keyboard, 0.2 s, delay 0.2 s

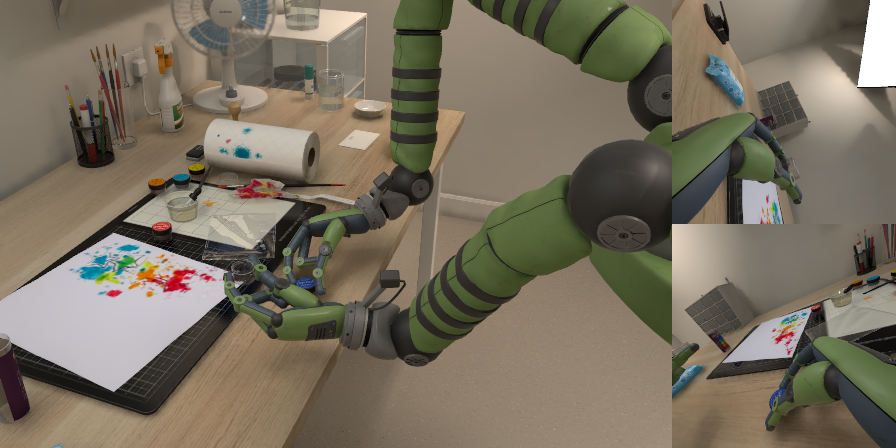R -42 626 898, -32 55 -78, -93 0 38, 21, tips 17 16 147, 15 66 143, 6 37 67. L -122 518 768, -74 -24 62, 65 -5 76, 17, tips 17 -19 148, 15 -65 145, 7 -37 68. Camera 646, 0 50 87, 100 -1 0

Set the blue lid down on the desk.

R> f4 s1 x15 L> x15
